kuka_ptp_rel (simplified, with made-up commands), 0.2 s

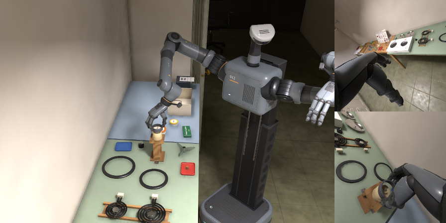R joints 112 82 -118 115 -114 56 -95, 538 -245 212, 0 0 -100, 94 -35 0, 53, tips 17 10 123, 26 79 124, 6 79 124, -14 42 56. L joints -48 87 97 110 106 -100 12, 339 502 547, 0 0 -100, -100 0 0, 96, tips 17 13 122, 29 -106 123, 6 -107 125, -18 -107 121. Torso joints 750. Camera 1549 922 1250, -58 -62 -52, -73 68 0

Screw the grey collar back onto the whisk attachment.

R: PTP_REL {A1 0.03, A2 0.05, A3 0.00, A4 0.07, A5 -0.02, A6 0.03, A7 0.02}
R: GRIP(38.1)
